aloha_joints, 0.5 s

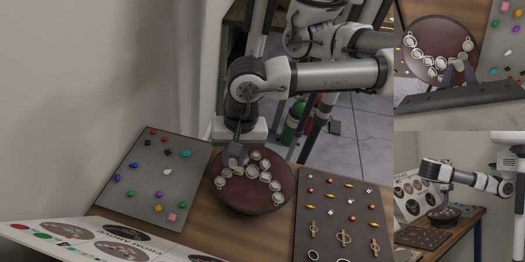R joints -48 107 88 126 75 82 -95, 607 -110 115, 1 0 -100, 31 -95 0, 23. Torso joints 653. Camera 994 -75 590, -67 -22 -71, -32 95 1
[-0.836, 1.872, 1.532, 2.204, 1.309, 1.425, -1.665, 0.21, 0.653]

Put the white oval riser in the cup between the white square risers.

[-0.994, 1.819, 1.530, 2.292, 1.363, 1.435, -1.291, 0.18, 0.653]
